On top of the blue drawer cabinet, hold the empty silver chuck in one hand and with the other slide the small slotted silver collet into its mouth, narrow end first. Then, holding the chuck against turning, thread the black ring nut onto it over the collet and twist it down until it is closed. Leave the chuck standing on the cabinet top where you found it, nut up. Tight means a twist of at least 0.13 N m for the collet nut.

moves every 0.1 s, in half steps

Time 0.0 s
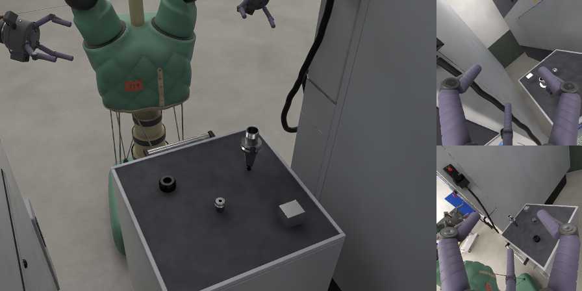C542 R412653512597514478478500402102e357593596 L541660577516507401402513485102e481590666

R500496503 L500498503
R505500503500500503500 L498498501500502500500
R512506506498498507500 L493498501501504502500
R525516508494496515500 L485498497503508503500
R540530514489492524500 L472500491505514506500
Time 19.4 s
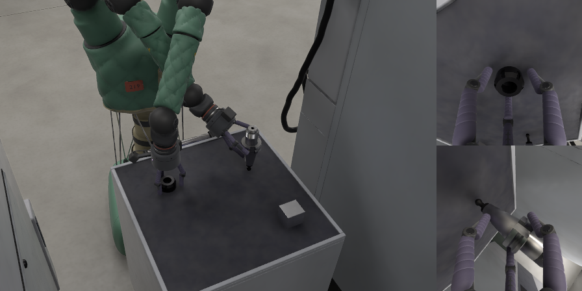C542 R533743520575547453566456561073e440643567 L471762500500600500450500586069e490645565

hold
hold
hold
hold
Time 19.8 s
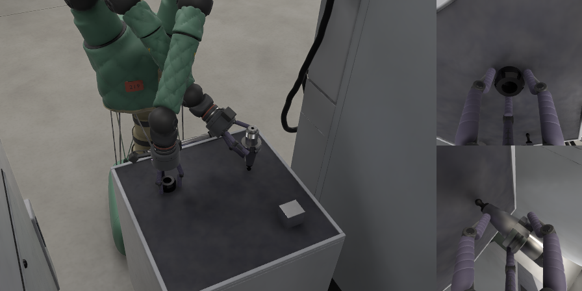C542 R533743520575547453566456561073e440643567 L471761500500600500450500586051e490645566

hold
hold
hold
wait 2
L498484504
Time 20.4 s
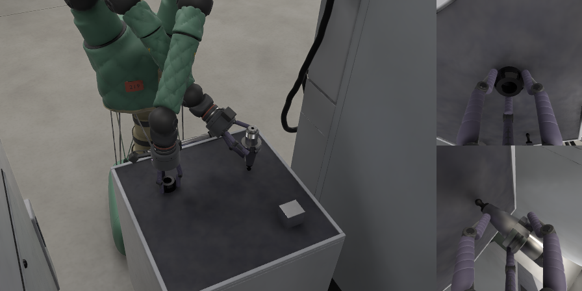C542 R533743520575547453566456561073e440643567 L471761500500600500450500586050e490645566

L500468503498498501500
L504438502496494501500
L514410501493488501500
L537392501487480500500
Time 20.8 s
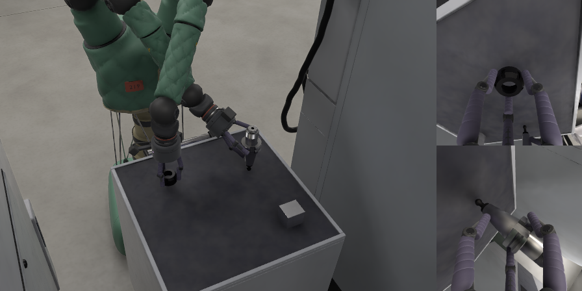C542 R533743520575547453566456561073e440643567 L472752500500600497446503584050e491639568

L561388502480474501500
L584394502476468502500
L597400501471466503500
L603404504470464501500
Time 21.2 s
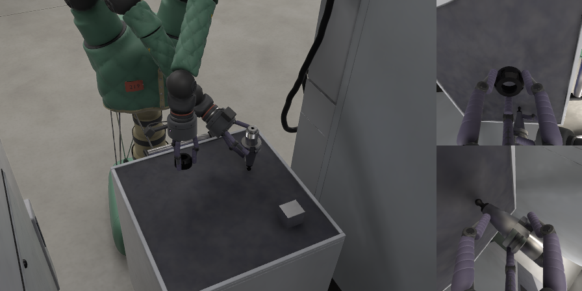C542 R533743520575547453566456561073e440643567 L486735500501599483432513572050e499625578

L606408507470464501500
L608412515474462500500
L611418526480462501500e551446566
L615430540490460503500
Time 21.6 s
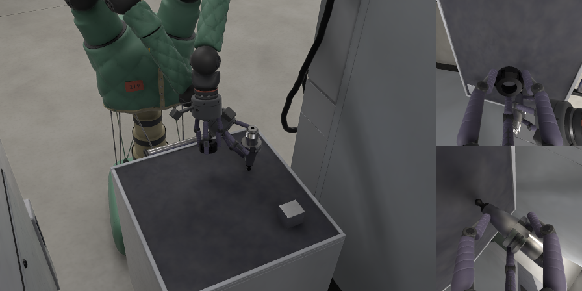C542 R533743520575547453566456561073e440643567 L501723501504596471420521556050e508614590

L617440555499460506500
L615454569511460507500
L611464577516462507500
L603476579519464508500
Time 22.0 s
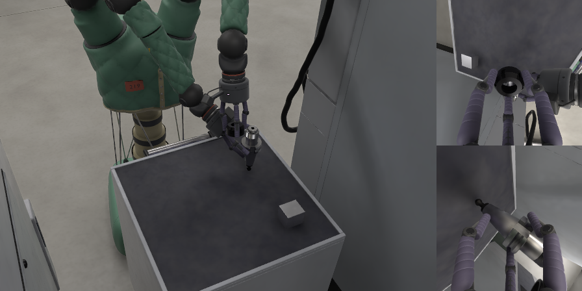C542 R533743520575547453566456561073e440643567 L523715513507597476408516535050e516608600

L591488571516468507500
L560506552512476506500
L534518529508486504500
L511518514
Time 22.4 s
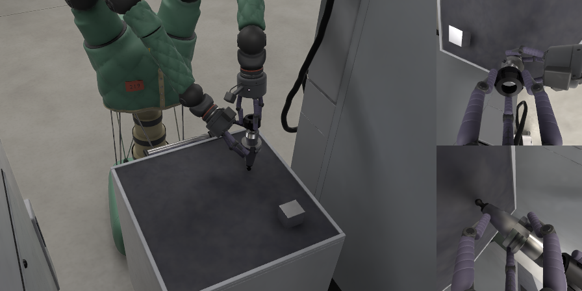C542 R533743520575547453566456561073e440643567 L533716521506598483404510524050e521607604

L501510504502498499500
hold
hold
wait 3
L497498503
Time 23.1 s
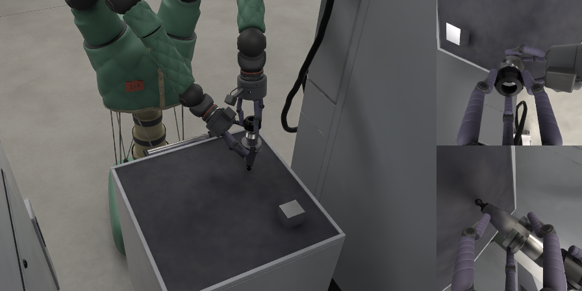C542 R533743520575547453566456561073e440643567 L534718521507598483403511524050e521608603

L497502503
L498506501
L498508501
L498508501
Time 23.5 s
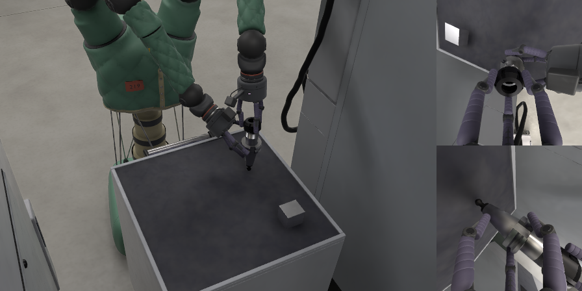C542 R533743520575547453566456561073e440643567 L534719521507598483403511524050e522609603

L499504498503500500500
L499502496506500501500
L501500494511500504500
L499498496515500506500
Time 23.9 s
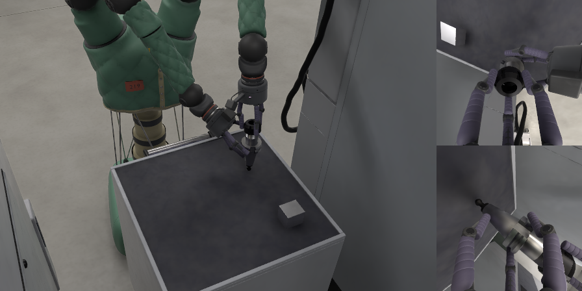C542 R533743520575547453566456561073e440643567 L534720520506599486403509524050e522610601

L499498498519500508500
L499502498519500508500
L497504500516500507500
L498506501512500506500
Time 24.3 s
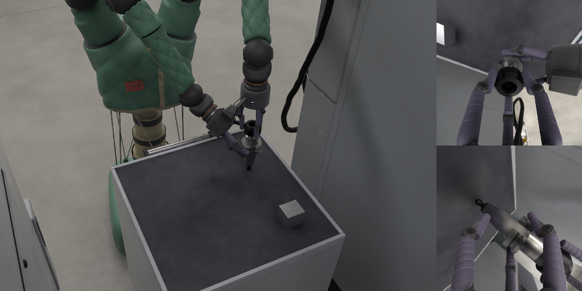C542 R533743520575547453566456561073e440643567 L534721519501600498403501525050e523614596

L497508503
L498508504
L497510503
L497510503
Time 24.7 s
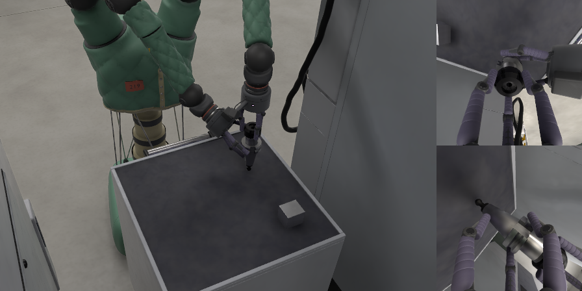C542 R533743520575547453566456561073e440643567 L534723520500600500403500525050e523616594

L497510503
L497506503
hold
R498496501500500500500 L498496501
hold
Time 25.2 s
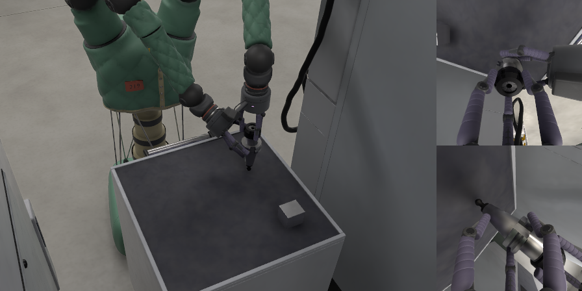C542 R533743520575547453566456561073e440643567 L534724520500600500403500525050e523616593

hold
hold
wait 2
L497496503500522500500
L497498503500548500500
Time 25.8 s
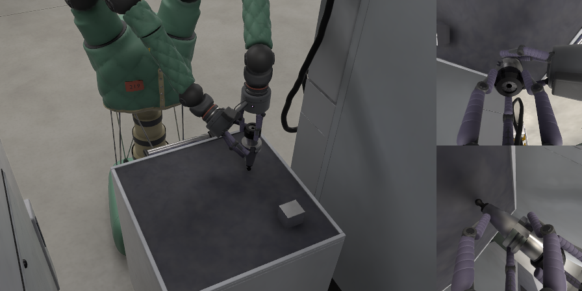C542 R533743520575547453566456561073e440643567 L534724520500600500404500527050e523616594

L497498503500586500500
L497498503500614500500
L497498503500634500500
L497498503500642500500
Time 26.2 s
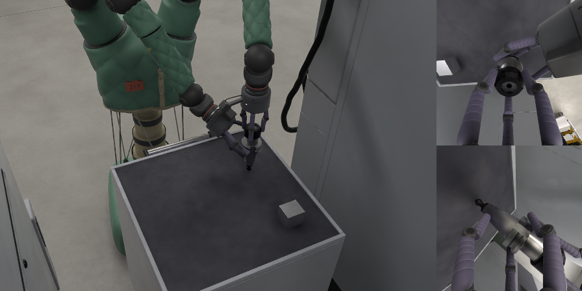C542 R533743520575547453566456561073e440643567 L534724520500600500432500574050e523616593

L497498503500646500500
L497498503500646500500
L497498503500646500500
L498498501502646499500
